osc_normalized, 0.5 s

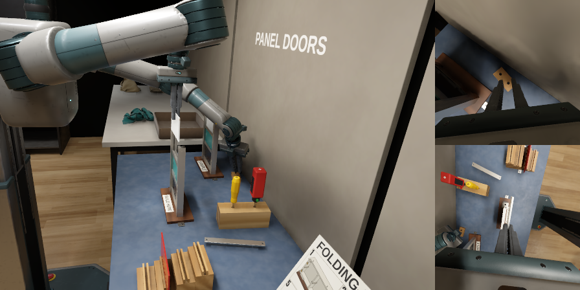R 461 -38 389, -1 0 -100, -100 -2 1, 3. L 796 178 63, 29 29 -91, 71 -71 0, 22. Base. Camera 318 -1051 676, 27 90 -35, 96 -26 8

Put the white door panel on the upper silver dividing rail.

[0.055, 0.157, -0.090, -0.006, -0.004, 0.000, 1.00, 0.000, 0.007, -0.010, 0.000, 0.000, 0.000, 0.65, 0.000, 0.000, 0.000]
